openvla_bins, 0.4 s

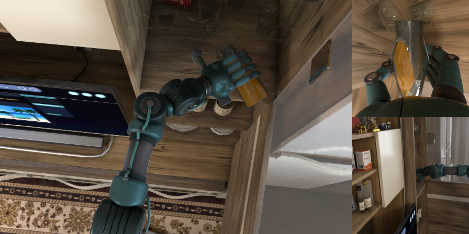R 193 -135 1050, 76 -35 55, 43 -36 -83, 64, tips 0 -44 144, 35 34 147, 12 39 146, -12 39 147, -35 38 147. Camera 1052, 0 -27 -96

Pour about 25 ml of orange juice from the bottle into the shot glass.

128 128 126 121 133 127 100 128 128 128 128 128 128 128 128 128 128 128 128 128 128 128
